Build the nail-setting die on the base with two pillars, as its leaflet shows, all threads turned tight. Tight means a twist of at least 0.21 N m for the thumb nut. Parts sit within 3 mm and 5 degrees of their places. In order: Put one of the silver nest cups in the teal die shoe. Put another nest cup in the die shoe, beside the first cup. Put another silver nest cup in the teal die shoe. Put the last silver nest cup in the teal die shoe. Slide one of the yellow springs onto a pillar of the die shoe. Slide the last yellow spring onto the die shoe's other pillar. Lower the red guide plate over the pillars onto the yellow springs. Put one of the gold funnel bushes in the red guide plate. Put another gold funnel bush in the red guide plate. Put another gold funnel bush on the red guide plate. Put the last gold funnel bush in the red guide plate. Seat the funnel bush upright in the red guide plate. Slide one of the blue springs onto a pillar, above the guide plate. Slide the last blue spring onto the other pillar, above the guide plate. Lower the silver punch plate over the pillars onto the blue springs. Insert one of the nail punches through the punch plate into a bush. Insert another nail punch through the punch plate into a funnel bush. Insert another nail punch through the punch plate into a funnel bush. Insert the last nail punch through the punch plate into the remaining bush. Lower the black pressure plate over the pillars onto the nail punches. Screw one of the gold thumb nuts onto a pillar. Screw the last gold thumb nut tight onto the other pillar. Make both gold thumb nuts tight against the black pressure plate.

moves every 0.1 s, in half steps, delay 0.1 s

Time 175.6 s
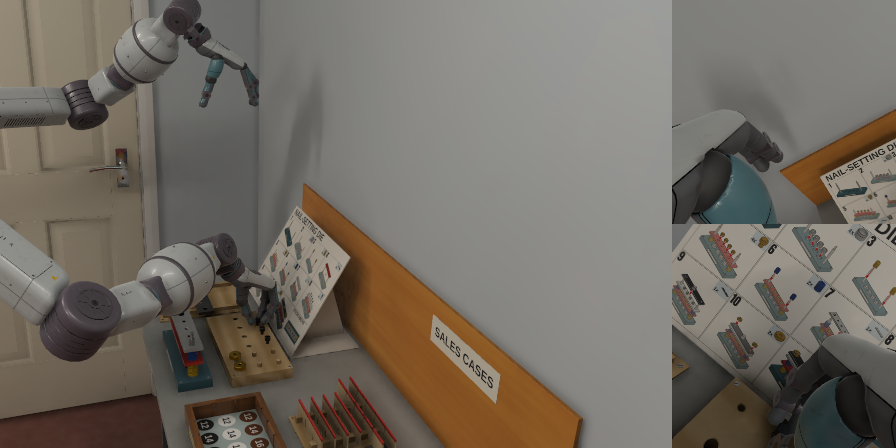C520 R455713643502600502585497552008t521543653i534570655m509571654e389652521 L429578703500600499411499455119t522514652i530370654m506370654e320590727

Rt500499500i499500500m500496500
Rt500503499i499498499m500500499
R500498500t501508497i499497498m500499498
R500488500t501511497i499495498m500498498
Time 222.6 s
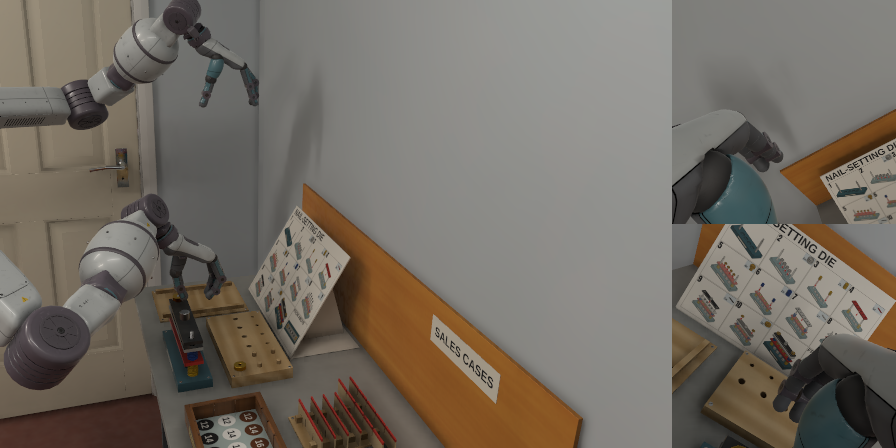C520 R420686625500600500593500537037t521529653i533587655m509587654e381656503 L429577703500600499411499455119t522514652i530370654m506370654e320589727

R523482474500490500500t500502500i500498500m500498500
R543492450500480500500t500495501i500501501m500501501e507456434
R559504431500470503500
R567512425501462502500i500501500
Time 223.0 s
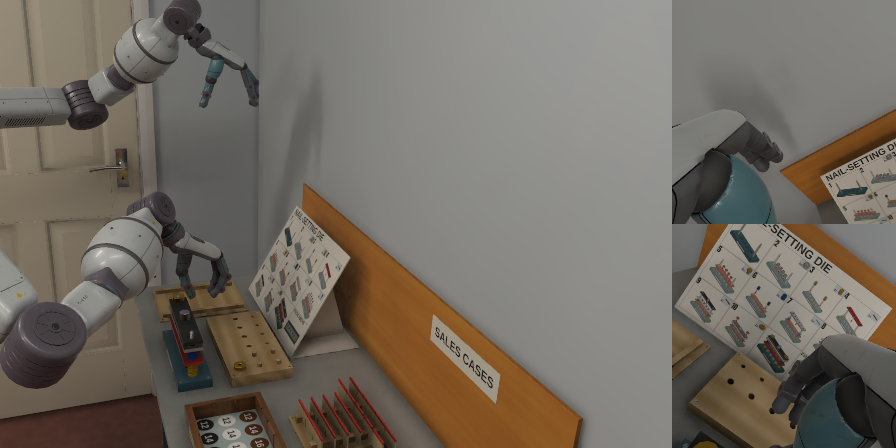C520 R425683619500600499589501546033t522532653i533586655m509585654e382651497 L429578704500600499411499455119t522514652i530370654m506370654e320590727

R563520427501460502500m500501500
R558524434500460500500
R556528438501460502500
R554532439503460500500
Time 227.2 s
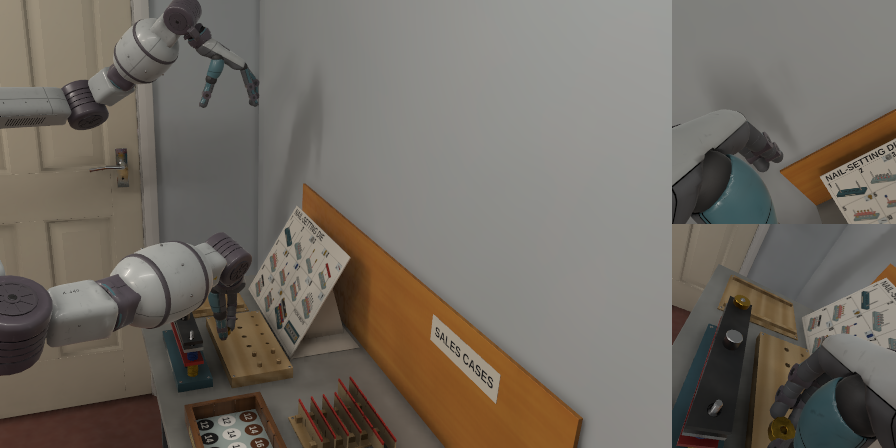C520 R442688586500600500494500600020t521538653i534578654m509578654e382626470 L429578703500600499411499455119t522514652i530370654m506370654e320590727

R439472490498464501500
R437482488498468501500
R444492491500474503500
R463502492500484503500
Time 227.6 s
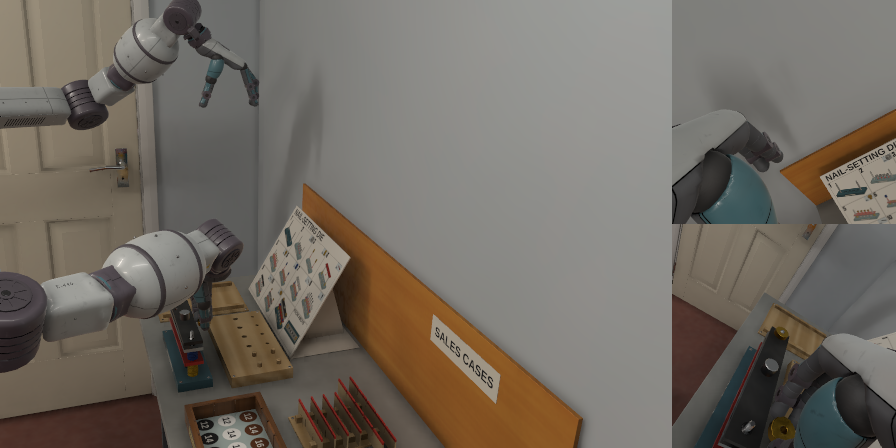C520 R431682584500600500470500595020t521538653i534578654m509578654e381624467 L429578703500600499411499455119t522514652i530370654m506370654e320590727

R480506497500492503500
R493506497
hold
hold
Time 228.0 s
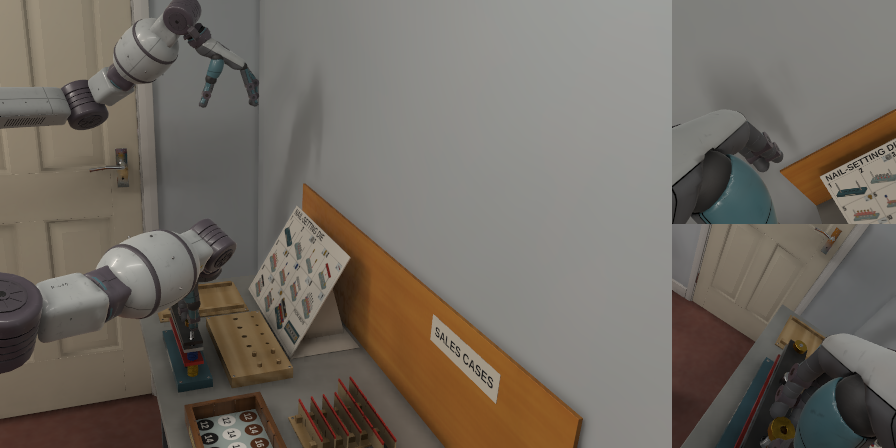C520 R425683583499600500463500593020t521538653i534578654m509578654e380624466 L429578703500600499411499455119t522514652i530370654m506370654e320590727

hold
R498508501
R498514501
R499518498e499498498
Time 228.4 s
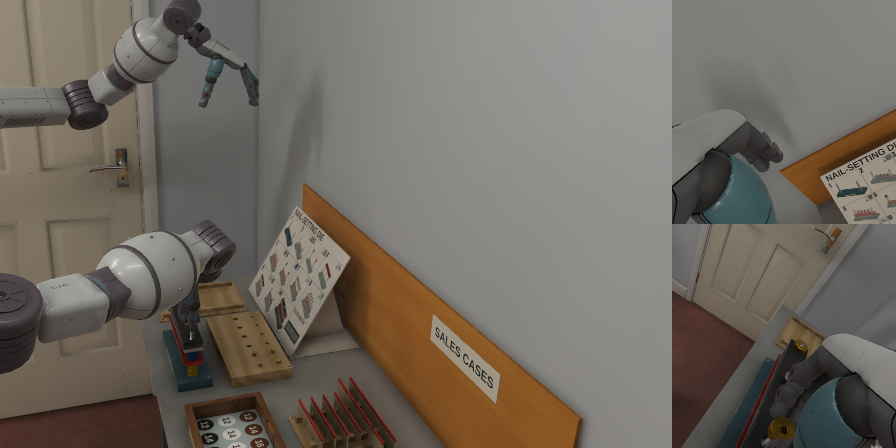C520 R425684583499600500463500593020t521538653i534578654m509578654e380624466 L429577703500600499411499455119t522514652i530370654m506370654e320590727

R502512499
R503506500
hold
R498502501499500498500
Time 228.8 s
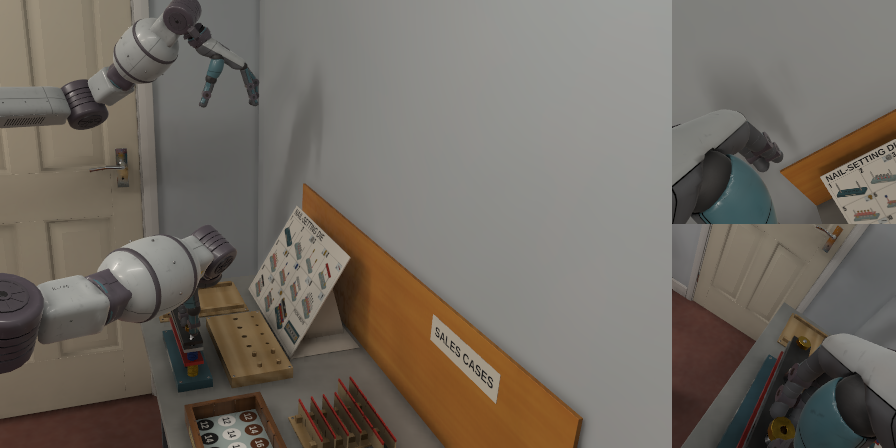C520 R425686583499600500463500593020t521538653i534578654m509578654e380624467 L429578703500600499411499455119t522514652i530370654m506370654e320589727

R498500501
R497500500
hold
R500502497
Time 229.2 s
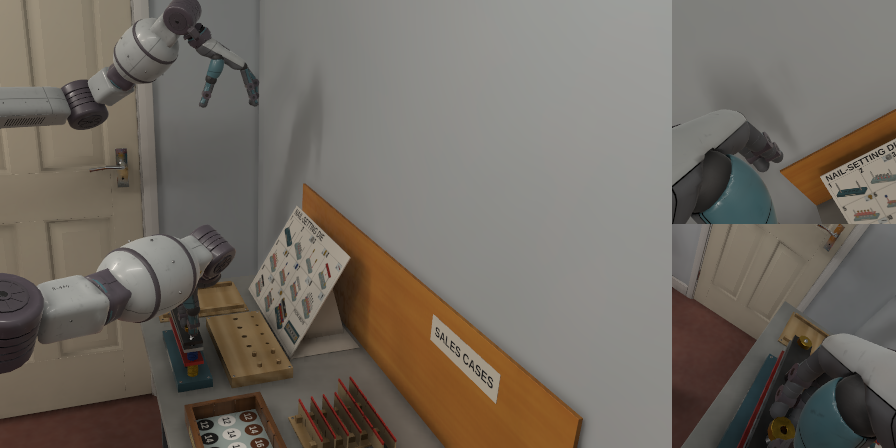C520 R425686583499600499463501593020t521538653i534578654m509578654e380624466 L429578703500600499411499455119t522514652i530370654m506370654e320589727

Rt503522493i498488496
hold
R503500500
R501500502
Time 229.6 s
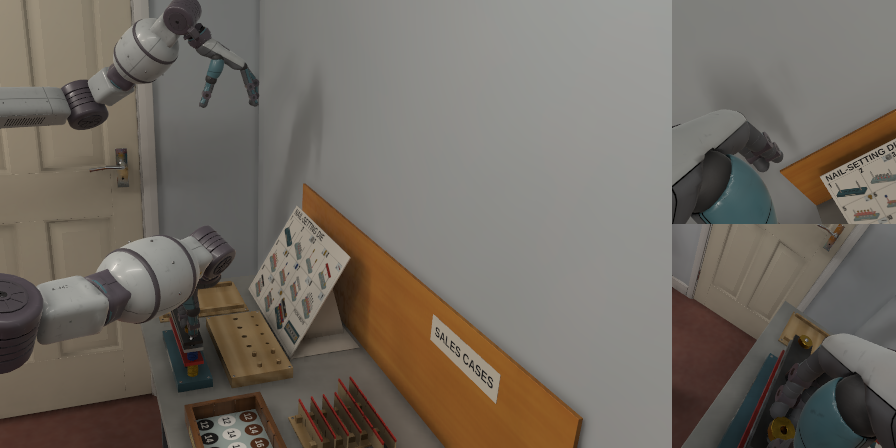C520 R425687583499600499463501593020t522538653i533578654m509578654e380624466 L429578703500600499411499455119t522514652i530370654m506370654e320589727

R498502501
R498506501
R500512500
R500512500
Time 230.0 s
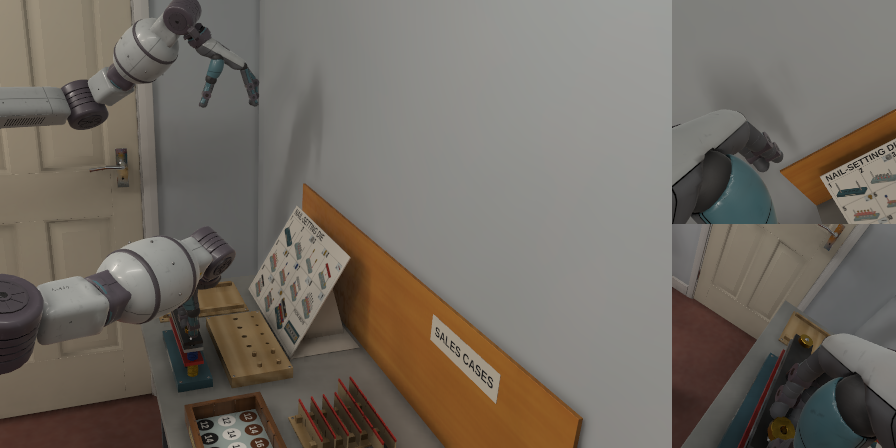C520 R425687583499600499463501593020t522538653i533578654m509578654e380624466 L429578703500600499411499455119t522514652i530370654m506370654e320589727

R500512500500504500500
R500506500502522499500
R499502498502544499500
R499502498500562500500
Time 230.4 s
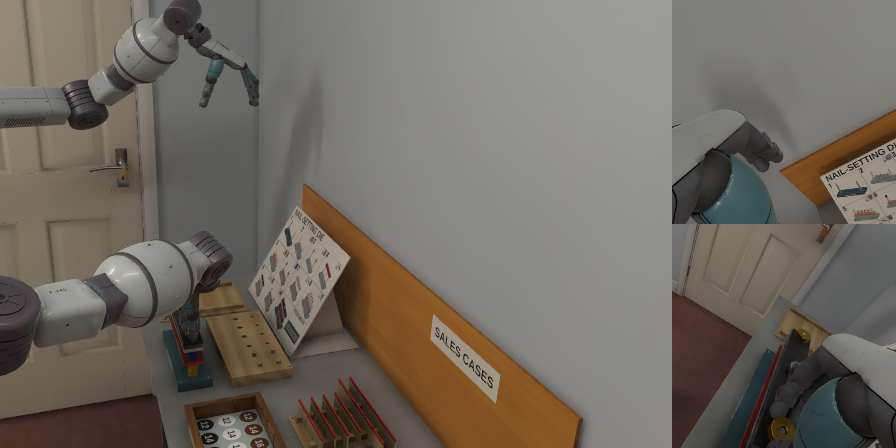C520 R425689583500600499472500596019t522538653i533578654m509578654e379625466 L429578703500600499411499455119t522514652i530370654m506370654e320589727

R499502498500572500500
R498502501502578499500e468490459
R498502501502578499500e459524470
R498502501502578499500e449562487
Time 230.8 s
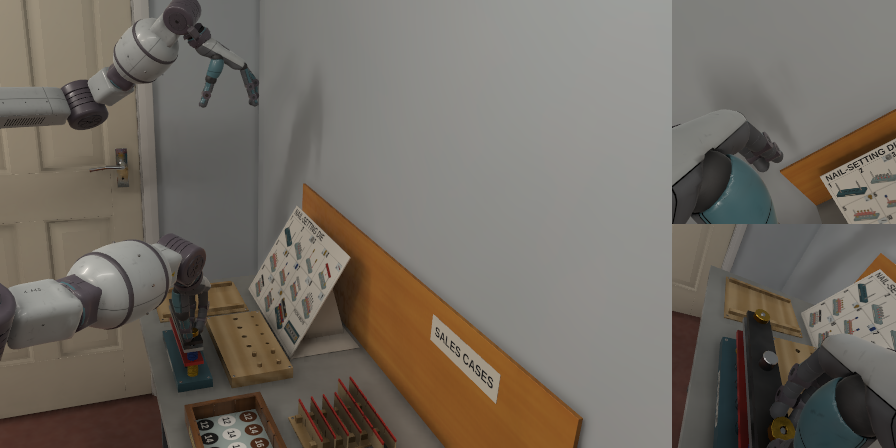C520 R425689583499600499521501598019t522538653i533577654m509578654e374621458 L429578703500600499411499455119t522514652i530370654m506370654e320590727

R500502500502580499500e450574499
R499502498500584497500
R498502501499586498500
R498500501499582498500
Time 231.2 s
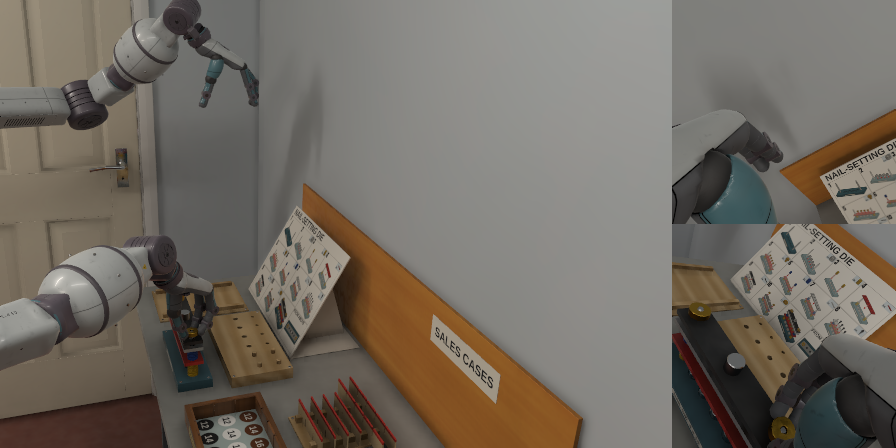C520 R425689583499600500569501572019t521538653i533578654m509578654e365633457 L429578703500600499411499455119t522514652i530370654m506370654e320590727

R500500500499570498500
R500500500499548498500
R500500500499524498500
hold
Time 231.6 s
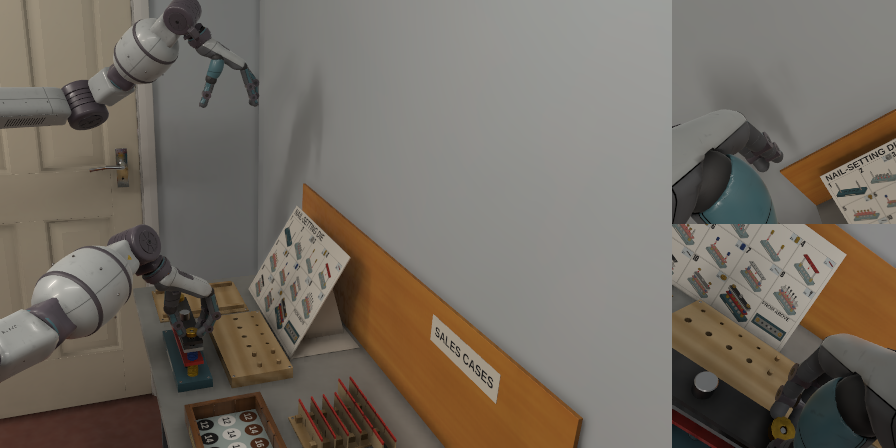C520 R425689583499600500593501538019t522538653i533578654m509578654e362645464 L429578703500600499411499455119t522514652i530370654m506370654e320590727

hold
R501500502i499489497
R501502509t501510498i499495499m500495499
R504502512t500501500i499500500m500500501
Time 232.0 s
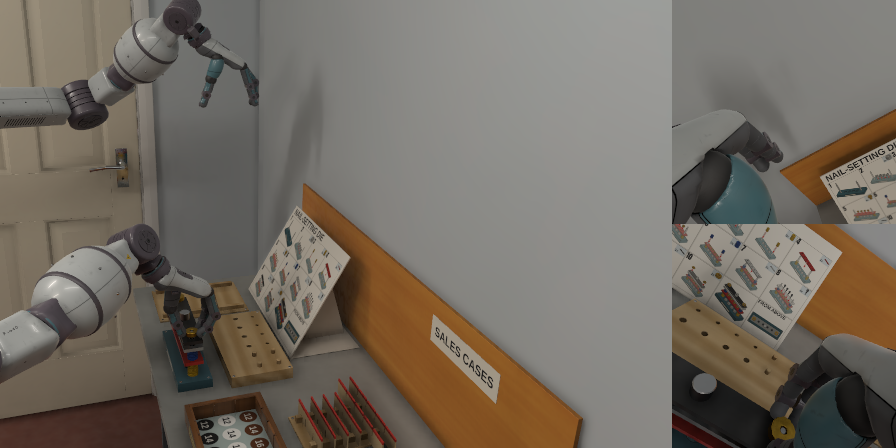C520 R425689583499600500593501537019t522538653i534577654m509578654e362647465 L429577703500600499411499455119t522514652i530370654m506370654e320590727

R517504493t501500500i500501500m500501500
R532504469t501501499i500502500
R553502467t501502499i500503500m500502499
R560500484t499503499i500503500m500503500
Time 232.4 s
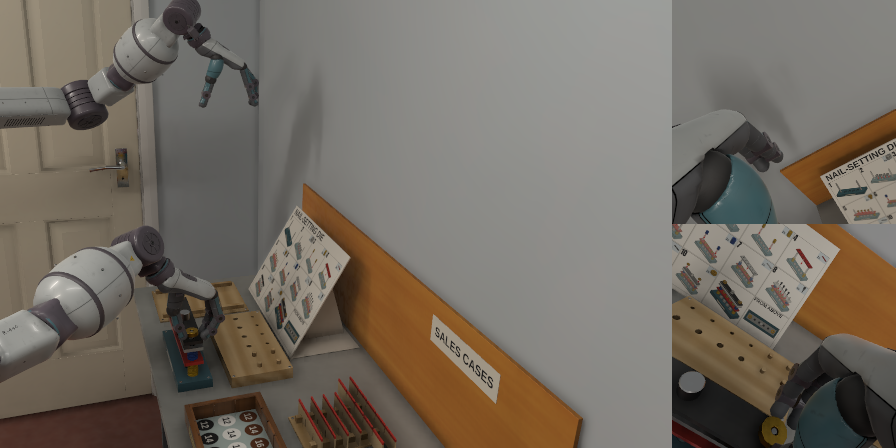C520 R428690580499600499593501537026t522532654i533578654m509578654e362646464 L429578704500600499411499455119t522514652i530370654m506370654e320590727

R526500509500500500500t500498499i500506500m500506500
R482500523t500494500i500508500m500508500
R461498531
R466498532t503495501
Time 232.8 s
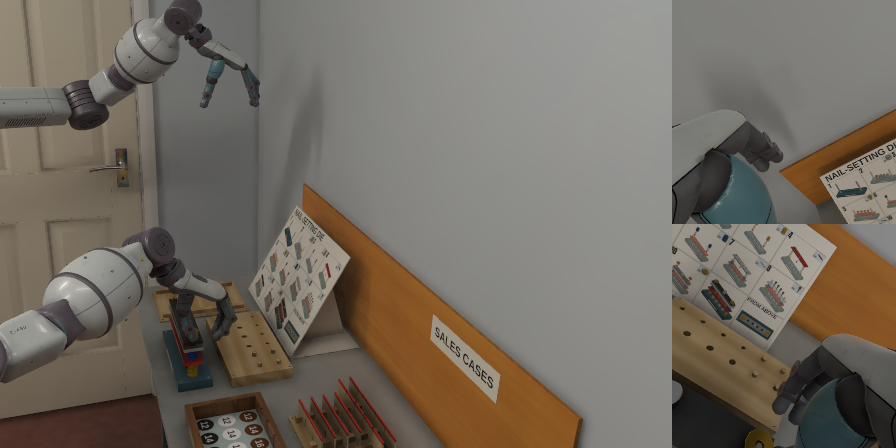C520 R432690581499600499593501537034t516531652i533586654m509586654e364646465 L429578703500600499411499455119t522514652i530370654m506370654e320590727

R480498537t509497501
R496500540t511502501m500501501
R516500536t510506500
R531500527t506509499
